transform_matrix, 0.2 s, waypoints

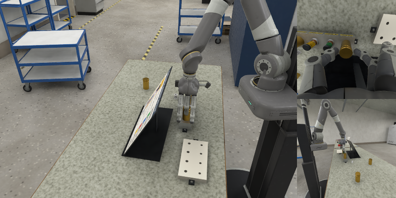R 422 -34 116, 0 0 -100, 24 97 0, 46, tips 0 -36 176, 30 109 170, 0 33 178, -30 110 168. Base. Camera 652 1032 854, -3 -84 -54, -100 5 -2
matrix: -0.972 0.236 -0.001 0.422 0.236 0.972 0.001 -0.034 0.001 0.000 -1.000 0.116; gripper: 0.046; thumb: 0.000 -0.036 0.176; index: 0.030 0.109 0.170; middle: 0.000 0.033 0.178; ring: -0.030 0.110 0.168
base: 0.000 0.000 0.000

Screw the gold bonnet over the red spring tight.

matrix: -0.985 -0.172 -0.001 0.423 -0.172 0.985 0.000 -0.035 0.001 0.000 -1.000 0.115; thumb: 0.000 -0.035 0.176; index: 0.030 0.119 0.162; middle: 0.000 0.032 0.178; ring: -0.030 0.123 0.158
base: -0.001 0.000 -0.001
